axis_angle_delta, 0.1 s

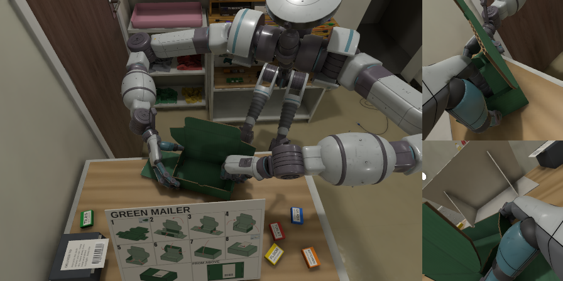R 703 -202 53, -13 93 -34, 99 14 -1, 119, tips 22 -16 149, 30 137 147, 6 136 151. L 677 -20 53, 1 -14 -99, -16 98 -14, 7, tips 22 -37 152, 24 -76 154, 9 -54 87. Base. Camera 1091 72 818, -56 -24 -79, -40 91 1

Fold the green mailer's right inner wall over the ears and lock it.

right position: -0.1 0.2 -0.1; rotation: -0.54 0.42 0.73 0.3; gripper: 11.5; thumb: 0.0 2.1 0.4; index: 0.0 -1.4 0.4; middle: 0.0 -0.9 0.1
left position: 0.0 0.0 -0.5; rotation: 0.98 0.19 0.00 5.6; gripper: 0.0; thumb: 0.1 -0.9 -0.2; index: 0.1 0.6 -0.2
base: 0.0 0.0 0.0
